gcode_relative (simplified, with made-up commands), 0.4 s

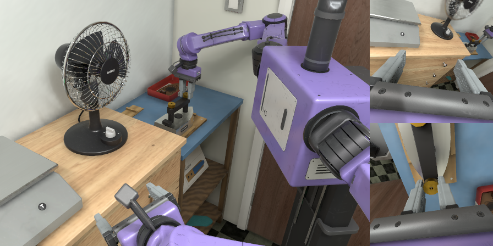R 285 -493 138, 0 0 -100, 78 -63 0, 27. L 511 301 321, 35 -87 -36, -87 -44 22, 94. Base. Camera 495 757 775, -14 -84 -52, -99 13 5

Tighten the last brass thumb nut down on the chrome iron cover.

T1 G91 G1 X-0.4 Y-0.1 Z-0.3 A0.0 B0.0 C-0.5 S41.9
